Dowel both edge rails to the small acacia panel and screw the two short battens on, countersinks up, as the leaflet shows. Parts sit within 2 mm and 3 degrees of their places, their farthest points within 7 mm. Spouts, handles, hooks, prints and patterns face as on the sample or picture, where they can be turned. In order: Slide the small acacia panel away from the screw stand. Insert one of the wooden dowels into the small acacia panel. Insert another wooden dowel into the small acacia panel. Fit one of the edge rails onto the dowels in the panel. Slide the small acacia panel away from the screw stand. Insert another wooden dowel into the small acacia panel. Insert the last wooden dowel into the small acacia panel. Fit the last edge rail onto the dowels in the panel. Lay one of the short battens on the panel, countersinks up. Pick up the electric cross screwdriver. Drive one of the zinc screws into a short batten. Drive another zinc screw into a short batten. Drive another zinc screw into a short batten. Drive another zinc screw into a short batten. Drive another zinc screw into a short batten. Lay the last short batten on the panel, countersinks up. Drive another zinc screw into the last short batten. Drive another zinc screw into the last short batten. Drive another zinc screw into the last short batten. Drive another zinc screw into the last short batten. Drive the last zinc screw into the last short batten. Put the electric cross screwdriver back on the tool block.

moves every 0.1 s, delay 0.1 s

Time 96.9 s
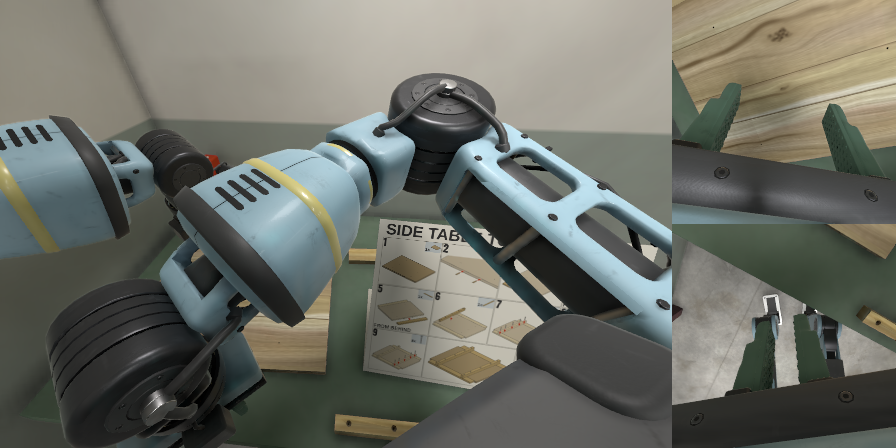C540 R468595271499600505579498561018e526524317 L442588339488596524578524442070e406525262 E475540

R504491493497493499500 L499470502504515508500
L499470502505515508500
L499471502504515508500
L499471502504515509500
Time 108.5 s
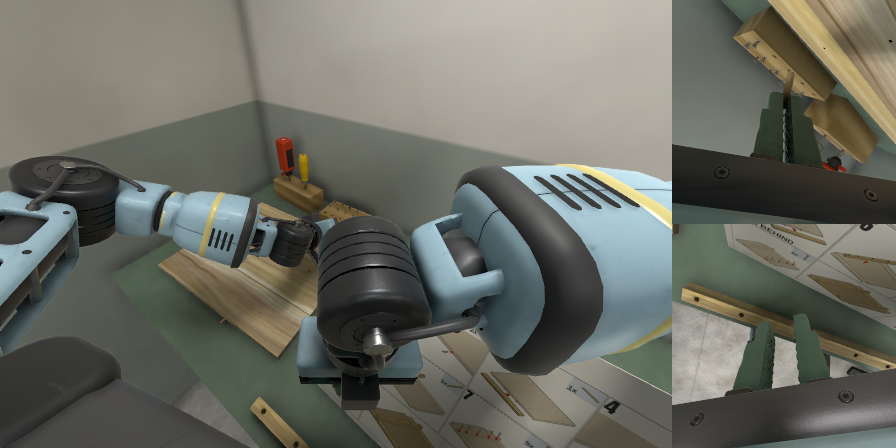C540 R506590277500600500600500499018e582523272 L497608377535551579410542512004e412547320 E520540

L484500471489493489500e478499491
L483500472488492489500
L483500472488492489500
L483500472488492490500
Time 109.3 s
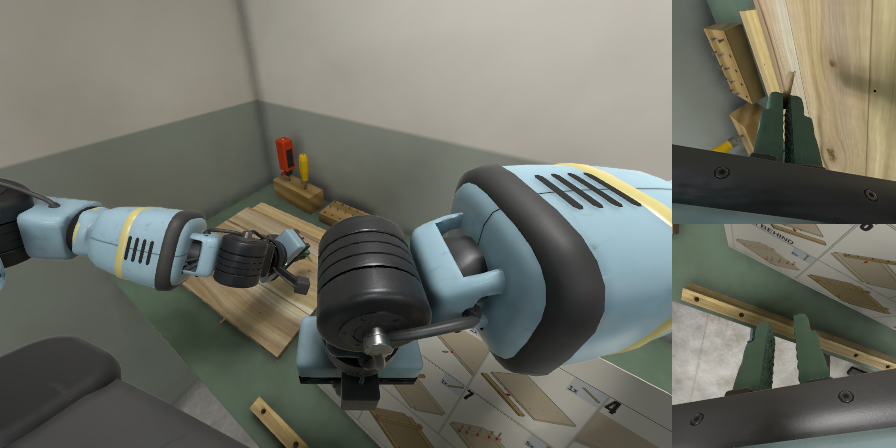C540 R506590277500600500600500499018e582523272 L482608352535565567431566472004e390547310 E520540

L483500472488491491500e479498484
L485499475489491492500e481499485
L488500479491493493500e486500487
L493500488495496496500
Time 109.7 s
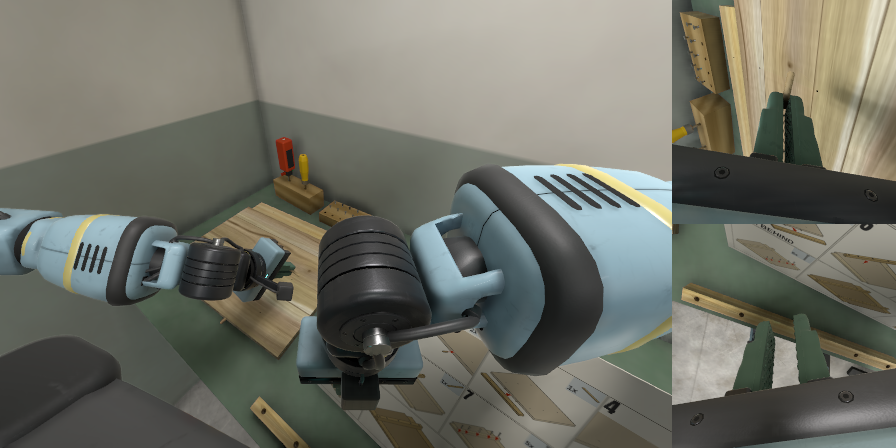C540 R506590277500600500600500499018e582523272 L475608340536572560445568451004e382548303 E520540

hold
hold
hold
hold
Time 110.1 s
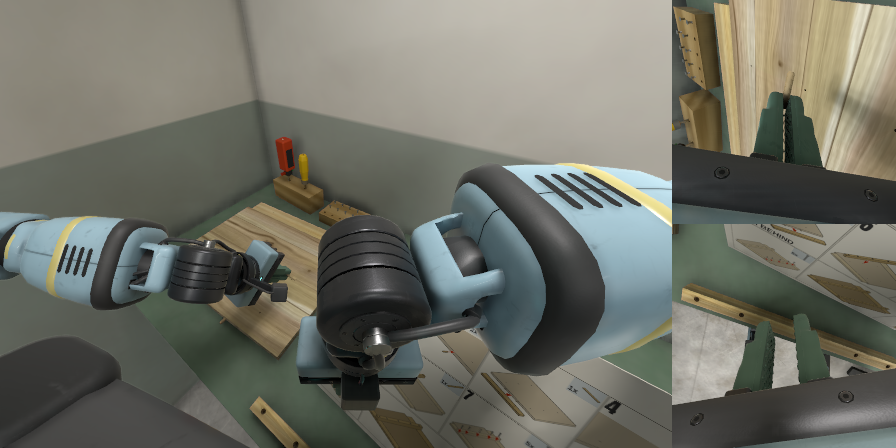C540 R506590277500600500600500499018e582523272 L474607338536573558447567448004e379547301 E520540

hold
B502503506
B505509515
B508515526
B511521536
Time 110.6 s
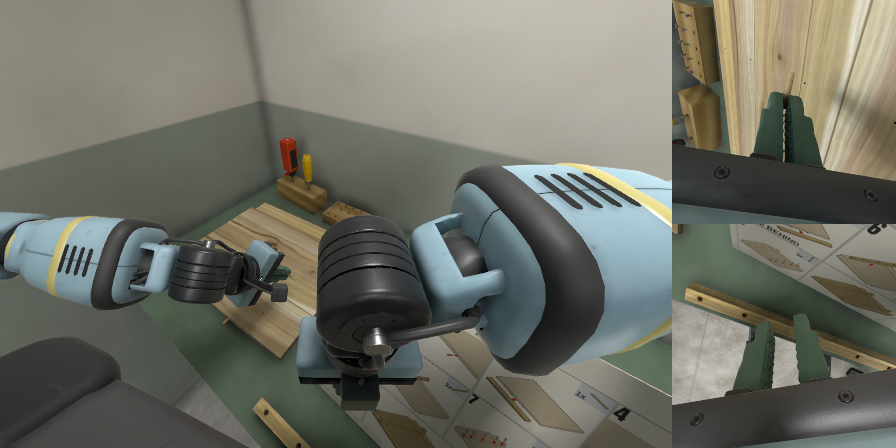C540 R506590278499600500600501499018e581523273 L474607339536573559447567449004e379547302 E520540

B514526545
B516531552
B518533557
B519535560
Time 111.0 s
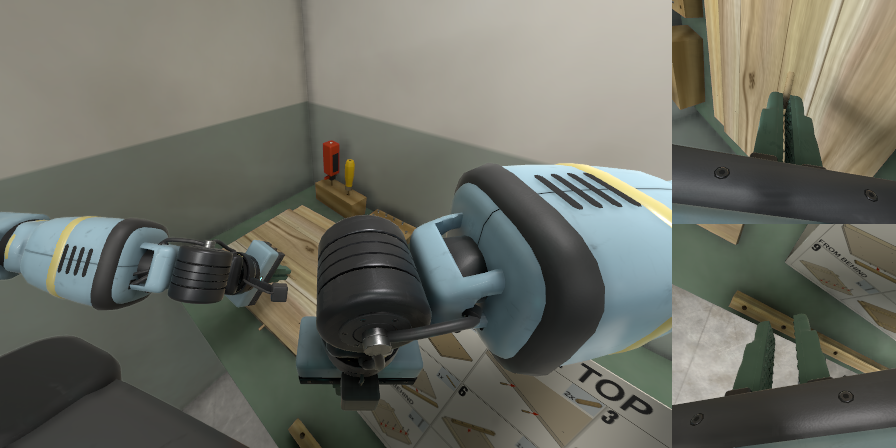C540 R506590277500600500600500499018e581523272 L474607339536573559447567449004e379547301 E520540

B518536561
B518535561
B517533558
B516531553
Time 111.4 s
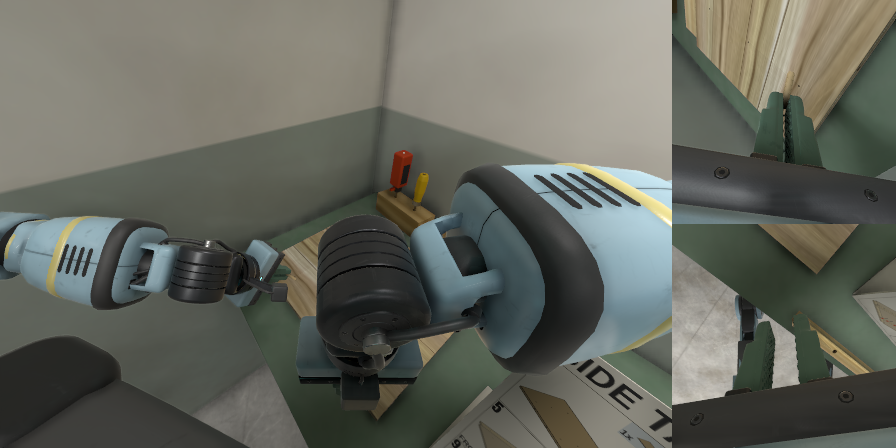C540 R506590277500600500600500499018e582523272 L474607338536573558447567449004e379547301 E520540

B514527546
B512522538
B509517529
B506511519
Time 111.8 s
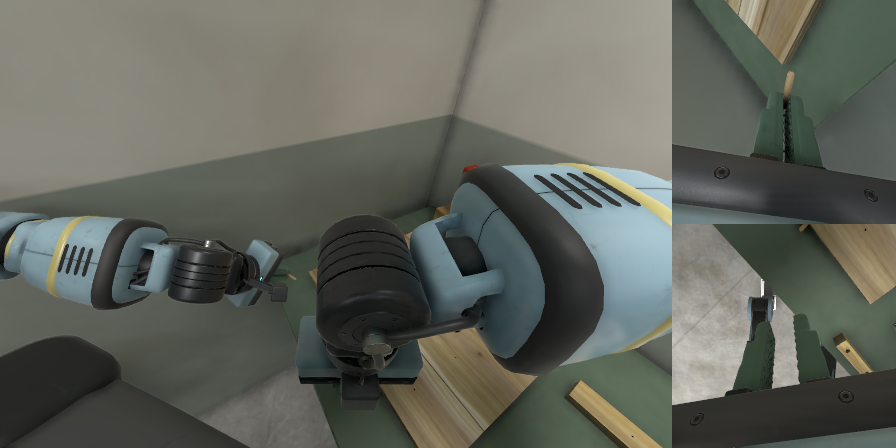C540 R506590277500600500600500499018e582523272 L474608338536573558447567449004e380547301 E520540

hold
hold
hold
hold
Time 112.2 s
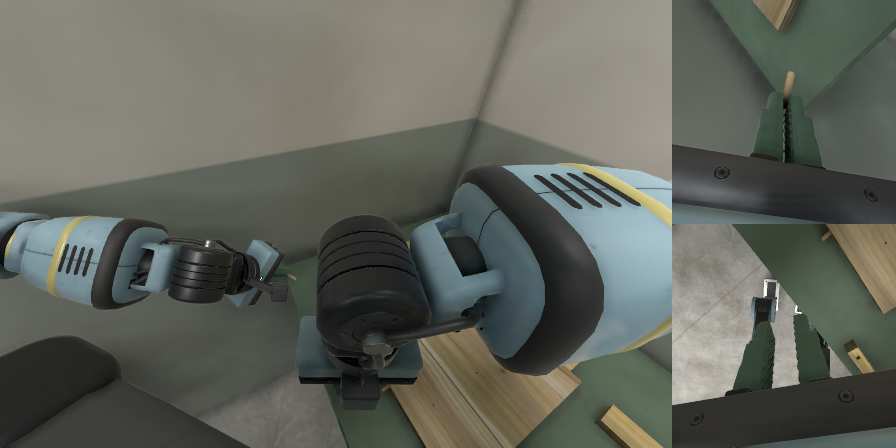C540 R506590277500600500600500499018e582523272 L474607338536573558447567449004e380547301 E520540

hold
E498501
E483508
E458521
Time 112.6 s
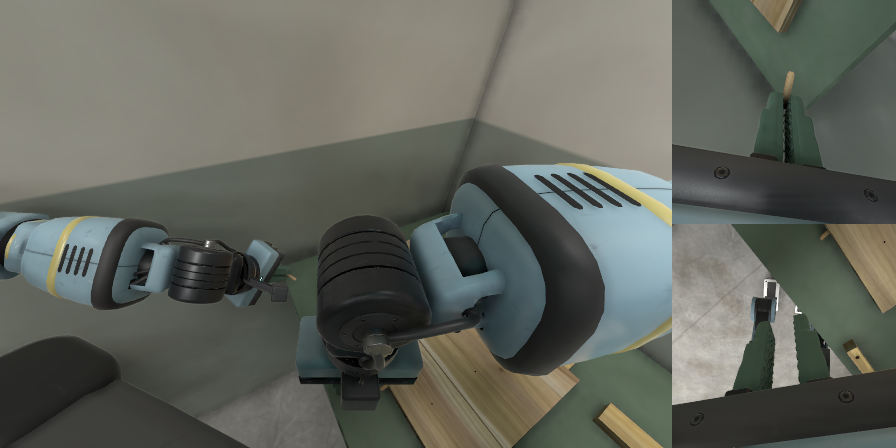C540 R506590277500600500600500499018e582523272 L474607338536573558447567448004e379547301 E520540

E433533
E425537
E440530
hold
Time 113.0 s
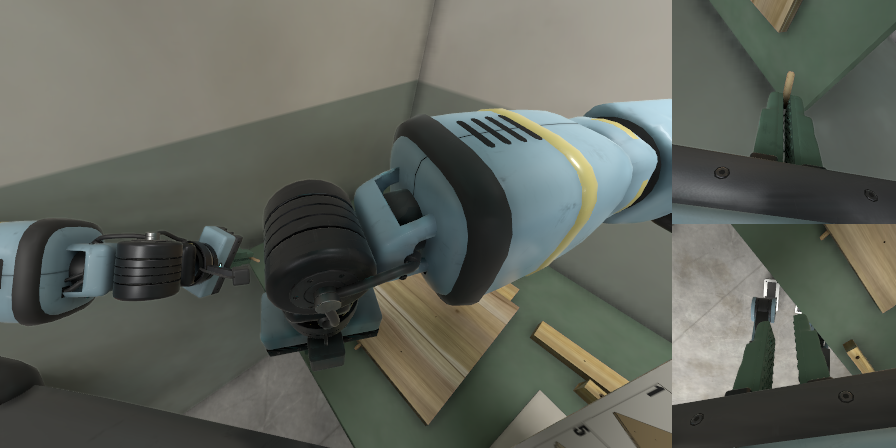C546 R495588279500600500598500522018e570521291 L450605331522573565460567438004e366545273 E507547

hold
hold
hold
hold
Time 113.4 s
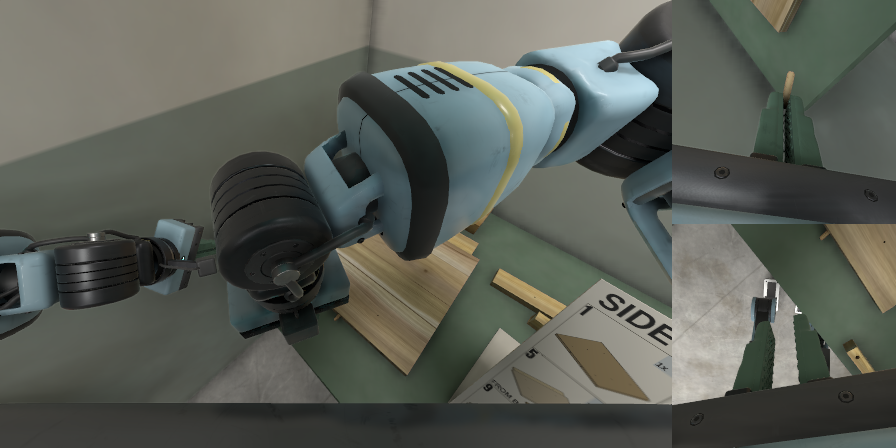C550 R489587279500600500594500534018e562520300 L438604325514573567468567433004e362544258 E500550

hold
R502501502500501500540 L501500500499499499500
R509505514500506500540 L505501499497496496500
R517510528500511500540 L510502497494492493500
R522514537500515500536 L513504496492489490500
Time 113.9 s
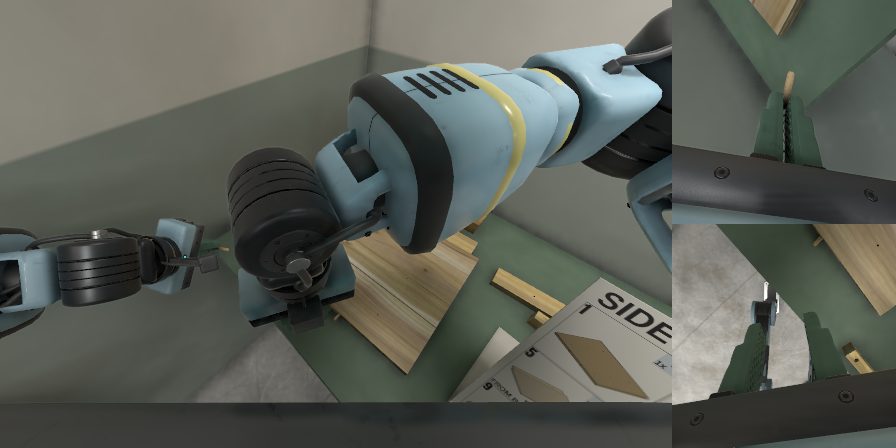C550 R492588283500600500596500528041e565520300 L440604325514574565474566430004e363544259 E500550

R525516540500516500500 L515504496491488489500
R525515541500517500500 L514504496491488489500
R525515541500517500500e525507497 L515504496491488489500
R525515541500516500500 L514503496491488490500
